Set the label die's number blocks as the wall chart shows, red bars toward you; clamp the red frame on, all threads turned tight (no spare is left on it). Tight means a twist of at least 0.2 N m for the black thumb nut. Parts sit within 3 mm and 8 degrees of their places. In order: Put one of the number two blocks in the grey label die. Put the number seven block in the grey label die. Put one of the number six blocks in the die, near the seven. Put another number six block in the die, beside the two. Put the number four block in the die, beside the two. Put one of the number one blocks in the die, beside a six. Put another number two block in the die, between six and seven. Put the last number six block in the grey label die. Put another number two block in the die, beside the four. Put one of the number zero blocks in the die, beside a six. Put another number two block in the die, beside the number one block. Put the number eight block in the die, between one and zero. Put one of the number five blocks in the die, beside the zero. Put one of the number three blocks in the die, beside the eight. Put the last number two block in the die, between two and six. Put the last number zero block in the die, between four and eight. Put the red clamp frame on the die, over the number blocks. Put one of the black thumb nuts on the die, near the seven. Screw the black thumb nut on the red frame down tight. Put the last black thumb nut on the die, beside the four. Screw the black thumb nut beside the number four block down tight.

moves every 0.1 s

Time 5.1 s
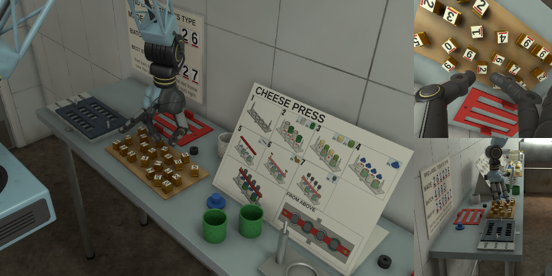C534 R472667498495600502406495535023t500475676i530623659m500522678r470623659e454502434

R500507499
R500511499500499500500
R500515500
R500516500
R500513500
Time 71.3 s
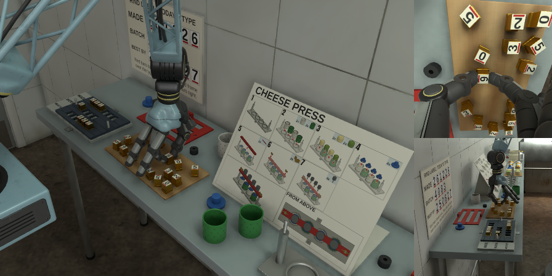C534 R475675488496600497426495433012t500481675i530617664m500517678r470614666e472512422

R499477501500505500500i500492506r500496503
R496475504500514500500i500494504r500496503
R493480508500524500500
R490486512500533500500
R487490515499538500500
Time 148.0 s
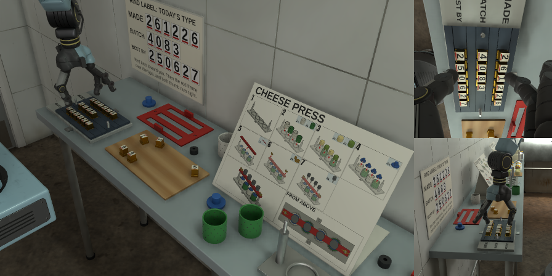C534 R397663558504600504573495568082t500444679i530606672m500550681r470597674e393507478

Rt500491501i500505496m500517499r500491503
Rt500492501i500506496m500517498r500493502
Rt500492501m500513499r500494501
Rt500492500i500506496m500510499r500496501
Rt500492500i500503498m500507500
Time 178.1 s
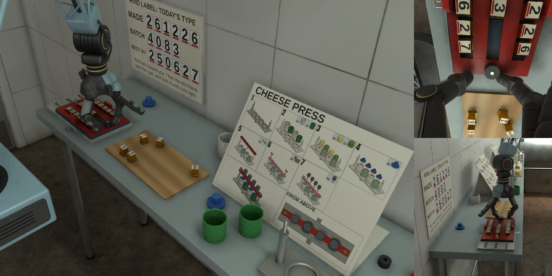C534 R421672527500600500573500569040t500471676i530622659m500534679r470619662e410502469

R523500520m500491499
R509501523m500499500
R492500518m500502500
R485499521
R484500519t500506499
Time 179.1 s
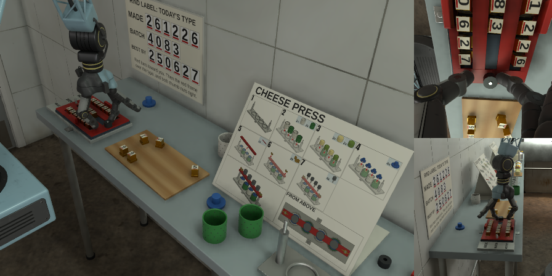C534 R419672530501600500572499569038t500472675i530622659m500534679r470619662e408503471

R516500483m500493499
R521500502m500492498
R523501520m500493498
R509501523m500499500
R491500518
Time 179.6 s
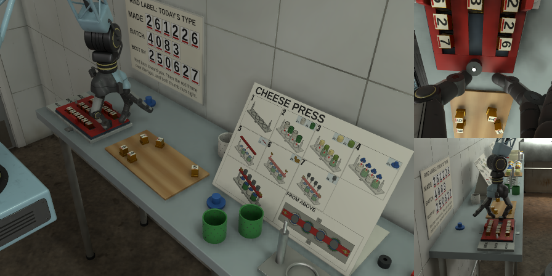C534 R427672531500600499573501569035t500467676i530622659m500526677r470619662e413505471

R484499520t500503500m500502501
R484500518t500507499
R479500499t500510498
R478499480t500510498
R491499477t500504499
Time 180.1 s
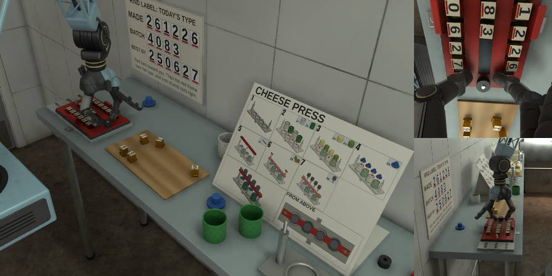C534 R417672533500600500573500569033t500471676i530622659m500527678r470619662e407504473

R509500482t500499500
R516501481m500496499
R516500483m500492499
R521500502m500491498
R523500520
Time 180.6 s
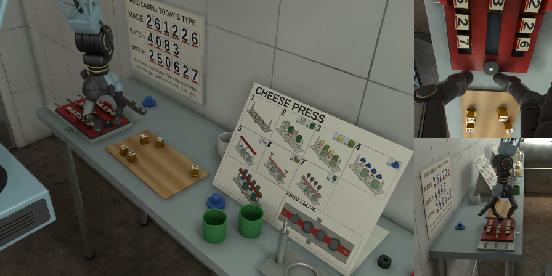C534 R424672527500600500573499569033t500471675i530622659m500527678r470619662e411503470

R509501523m500499499
R491500518m500502500
R484499520t500503500
R484501519t500507499
R479501499t500510499
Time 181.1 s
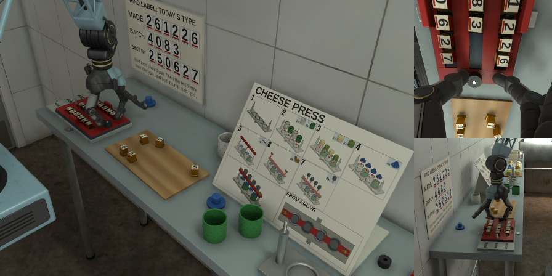C534 R422672537500600499572500569040t500464677i530623659m500527678r470619662e410506474

R478500480t500510498
R491498477t500504499
R509499482t500499500
R515501481
R516500483m500493499
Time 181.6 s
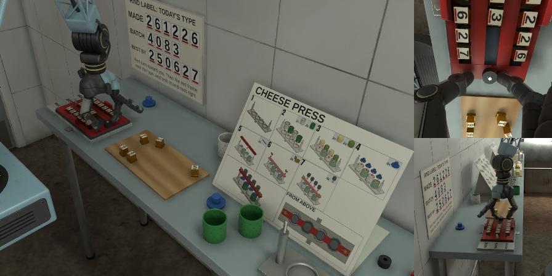C534 R420672528500600500573500569039t500471676i530623659m500534679r470619662e409503470

R521500502m500491499
R523500520
R509501523m500499500
R491500518
R485499520m500502500
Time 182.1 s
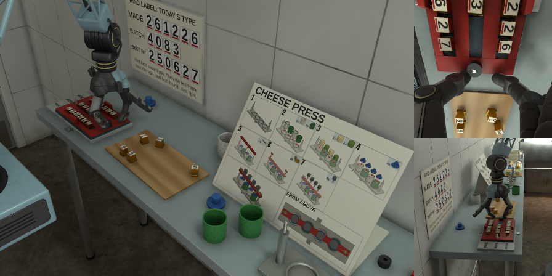C534 R426672532500600499572501569038t500465677i530623659m500526678r470619662e412505472

R486500519t500506499
R492501501t500510498
R497501483t500511497
R499500483t500509498
Rt500505499
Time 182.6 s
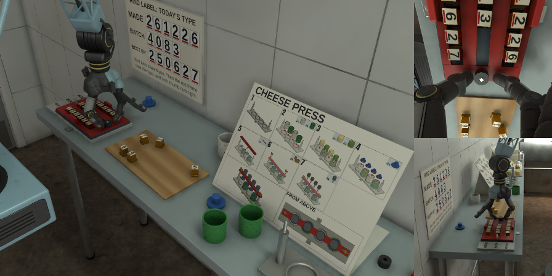C534 R422672532500600500573500569033t500471675i530623659m500528678r470619662e409504472

Rt500499500
Rt500497501
Rt500498501i500502498m500498500
Rm500494500
Rm500491500
Rt500502500m500498500
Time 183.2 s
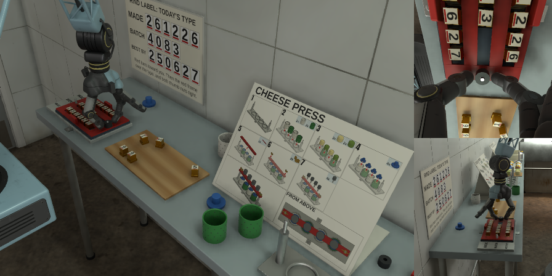C534 R422672532500600500573500569028t500471676i530622660m500523678r470619662e409504472

Rt500511497i500501499m500488496r500503497
Rt500520493i500497502m500475489r500501500
Rt500527488i500494505m500463480r500497503
Rt500525489i500493506r500494504
R500499499500502500500t500526489i500494504m500463480r500492506
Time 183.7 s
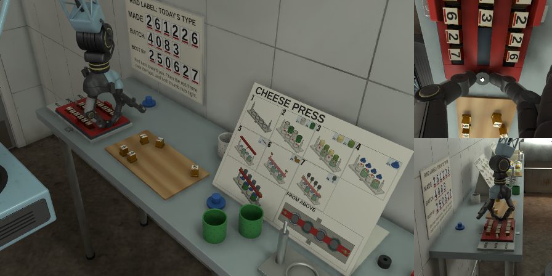C534 R422672532500600500573500569020t500477674i530614666m500520677r470616664e409505472

R500499499500508500500i500495503m500463481r500492506
R500499500500514500500i500496503r500492505
R500499500500516500500i500493504r500495503
R500499500500517500500
R500499500500517500500i500497502r500496502
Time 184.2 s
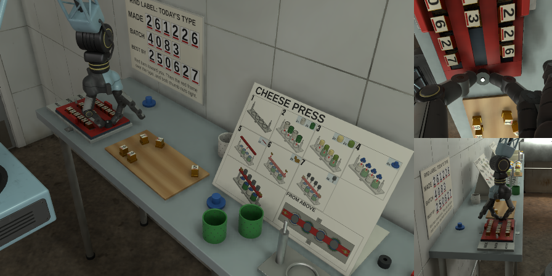C534 R422672532500600500586500551019t500477674i530604672m500520677r470606671e406504473

R500499500500517500500i500496502r500495503
R500499499500517500500
R501499499500516500500i500498501r500496502
R500499500500512500500i500498501r500498501e498500500
R500499500500508500500
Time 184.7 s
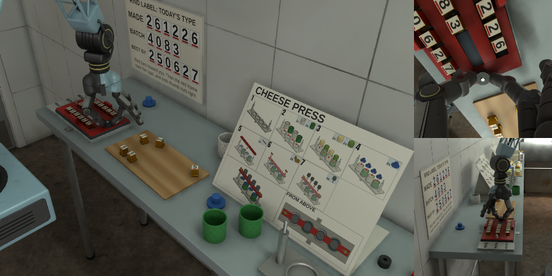C534 R422672532500600500596500527019t500477675i530601674m500520677r470600674e403504474

R500499500500507500500r500498501
R500500500500499500500
hold
Rt500524490i500498501
hold
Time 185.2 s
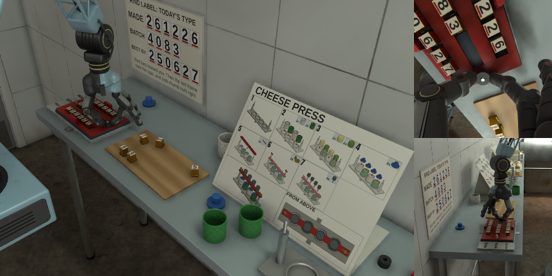C534 R422672532500600500597500526019t500477675i530600675m500520677r470598675e404504474

hold
Rt500516494m500475489
Rt500504499i500501500m500494498
Rt500499500m500500501
Rm500501500
Rt500499500
R500500500500500500500m500500499
Rt500497499m500503499
Rt500493500i500509494m500507500r500511494
Rt500491500i500516490m500508500r500516490
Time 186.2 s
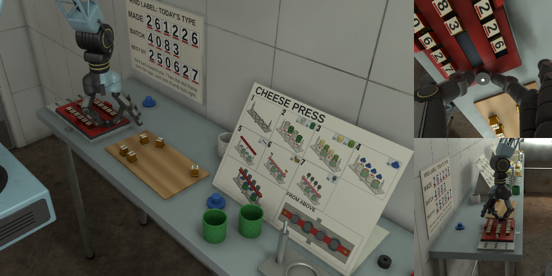C534 R422672532500600500597500525026t500474675i530600675m500524677r470598675e404504474

Rt500495501m500505501r500519487
R501497499i500512491r500516488
R503486496i500506495r500511491
R509473491i500506495r500507494
R518463481500501500500i500505496
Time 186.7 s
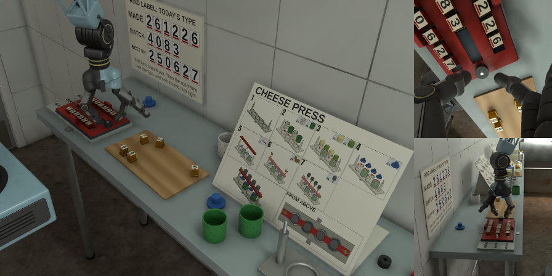C534 R422669531500600500597500525039t500468676i530615665m500530678r470622660e403501469

R528460473499501500500i500506495r500502498
R534458467499501500500
R536458464498502500500i500505496
R537459462i500505496
R539460462498502500500i500505496r500501500
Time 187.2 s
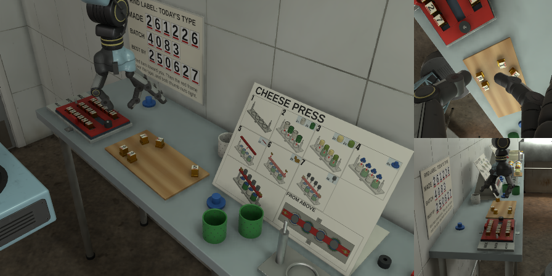C534 R440645513501600500597500523039t500468676i530621661m500530678r470624657e406488447

R541462461498503500500i500504496
R541465460498503499500
R542468460498503499500i500503497
R544471459497504499500i500505496
R547477458497506500500
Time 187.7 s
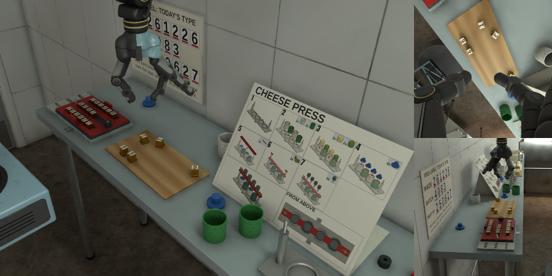C534 R459629494501600498598499518039t500468676i530621660m500530678r470625657e406481427

R549484457497508500500i500503497
R550492456496509499500
R550500456496511499500
R550508457495514499500
R551514458495518499500
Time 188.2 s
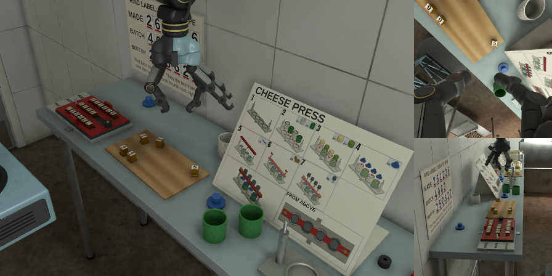C534 R487624469500600492600500498039t500468676i530625657m500530678r470625657e413481425

R550517457496521499500
R549517457496523500500
R548517455496526500500
R548516455496529500500
R547513454496531500500
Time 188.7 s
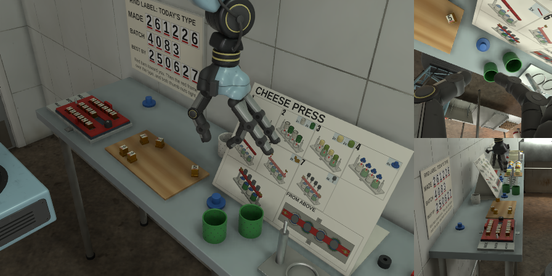C534 R512633446494599486590499455039t500468676i530625656m500530678r470625657e431489433

R547509453497532500500
R548508452497534501500
R547506451498536501500
R548505451498537501500
R547504451498537501500
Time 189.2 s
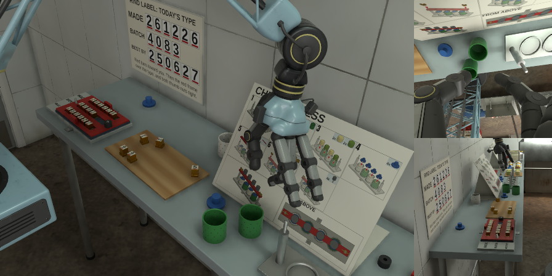C534 R536637420483598489546498411039t500468676i530625656m500530678r470625657e454502435

R548504451498537502500
R549505452499538502500
R549505453500539502500
R550507454500539502500
R553510457500538502500
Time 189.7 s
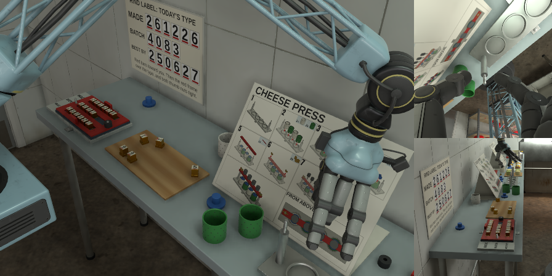C534 R559639398475597501484497401039t500468676i530625656m500530678r470625657e480522426

R554515463501537501500
R555522474501534501500
R554528486502528501500
R550536503502520501500
R544540515502512500500
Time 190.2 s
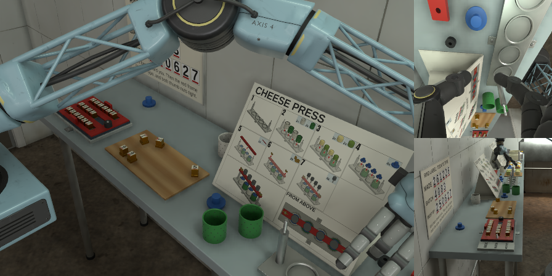C534 R587649384476596517432495427039t500468676i530625656m500530678r470625657e501551410

R536541525501505500500
R528538526501501499500
R518531521
R510521513
R505511506501500499500
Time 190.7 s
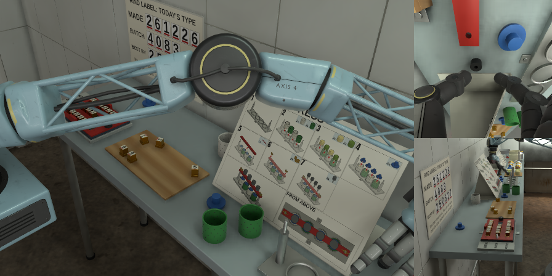C534 R602669395476595519427495432039t500468676i530625656m500530678r470625657e509574406

hold
hold
hold
hold
hold
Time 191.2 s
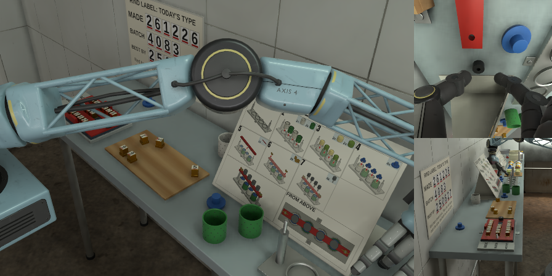C534 R602670395476595520427496432039t500468676i530625656m500530678r470625657e509575405

R499500502
R499502504
R499503505
R500504504
R500504504
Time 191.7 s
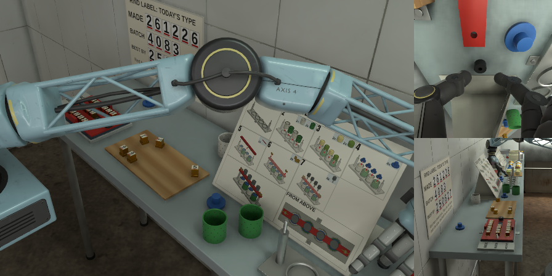C534 R602671397476595520427496432039t500468676i530625656m500530678r470625657e509575406

R499504505
R499503505
R499503505500499500500
R499504504
R500505503
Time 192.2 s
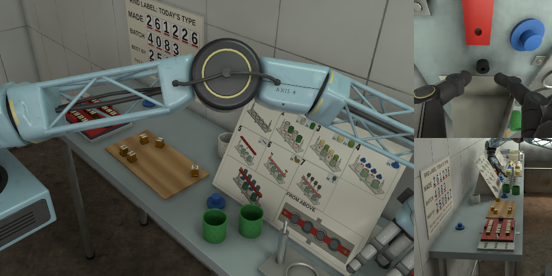C534 R602673399476595520427496431039t500468676i530625656m500530678r470625657e509576408

R500505501
R500506500
R499506500
R499506500
R500506500
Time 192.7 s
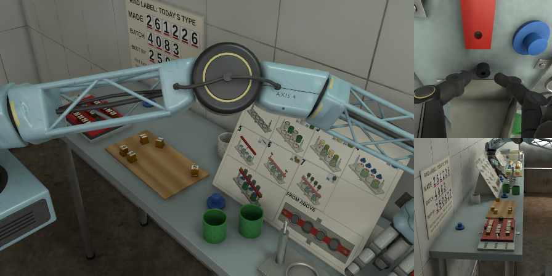C534 R602676399476595520427496431039t500468676i530625656m500530678r470625657e510577408

R500506500
R500505500
R500505500
R500506500
R500500500
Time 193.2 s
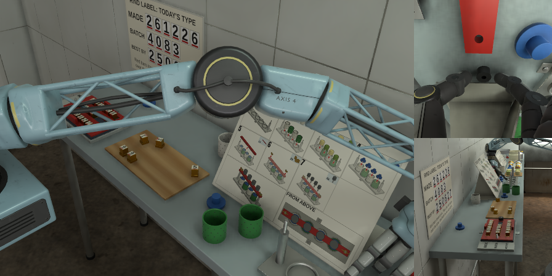C534 R602678399476595520427497431038t500469675i530625656m500530678r470625657e510579407

hold
Rt500499501
hold
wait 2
Rt500499500m500493500
Rt500501500m500488498
